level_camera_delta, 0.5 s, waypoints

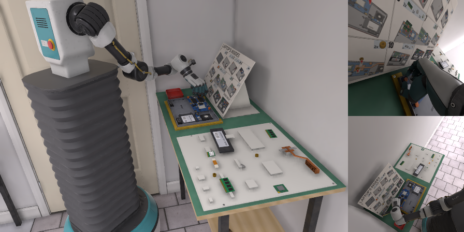R 101 626 1432, 6 100 -5, 77 -7 -63, 7, tips 18 31 107, 18 63 108, 6 43 73, -10 41 64, -21 39 58. Base. Camera 642, -3 46 89, 100 7 0

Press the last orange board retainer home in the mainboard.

R499487500501500501495t500505500i501494500m500500500r500500501l500500501 B500500500
